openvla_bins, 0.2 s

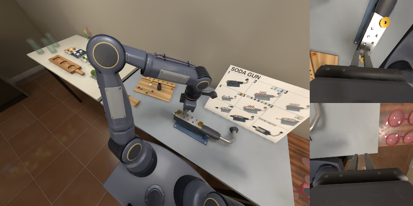R 513 295 327, 0 58 81, 84 44 -32, 20. L 165 38 567, 0 58 81, -24 79 -57, 13. Base. Head 33 54. Camera 620, 0 -58 -81

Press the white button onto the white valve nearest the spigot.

128 128 128 128 128 128 47 128 130 129 128 128 128 1 128 128 128 128 128
